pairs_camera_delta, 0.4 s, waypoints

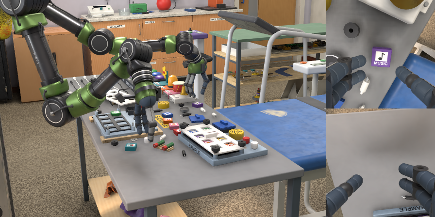R -47 70 1294, 4 95 30, -34 -27 90, 50, tips 0 -34 146, 12 33 147, -12 33 147. L 149 -71 1934, 2 95 30, 80 -19 56, 41, tips 0 30 145, 12 -28 147, -12 -28 147. Base. Camera 1387, -3 -95 -30

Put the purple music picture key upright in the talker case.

R: position x=-1 y=+0 z=+0 grip=+1 thumb thumb_x=+0 thumb_y=+0 thumb_z=+0 index index_x=+0 index_y=+0 index_z=+0 middle middle_x=+0 middle_y=+0 middle_z=+0 | L: position x=+1 y=+8 z=+2 rotation rx=+0.1 ry=+0.2 rz=-0.5 grip=-1 thumb thumb_x=+0 thumb_y=+0 thumb_z=+0 index index_x=+0 index_y=+0 index_z=+0 middle middle_x=+0 middle_y=+0 middle_z=+0 | base forward=+0 left=+0 turn_left=+0.0
